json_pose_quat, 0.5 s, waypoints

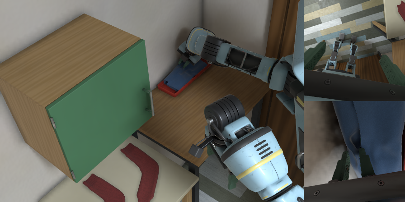R 184 -897 61, 21 -41 -89, -44 77 -46, 20. L 431 -31 414, -1 0 -100, 0 -100 0, 110. Base. Camera 747 514 1266, -19 -70 -69, -94 34 -8
{"right": {"position": [0.184, -0.897, 0.061], "rotation": [0.052, -0.246, 0.939, -0.233], "gripper": 0.020}, "left": {"position": [0.431, -0.031, 0.414], "rotation": [0.001, 1.000, 0.001, -0.003], "gripper": 0.110}, "base": [0.000, 0.000, 0.000]}

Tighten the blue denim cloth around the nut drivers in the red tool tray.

{"right": {"position": [0.181, -0.891, 0.056], "rotation": [0.054, -0.246, 0.940, -0.232], "gripper": 0.006}}
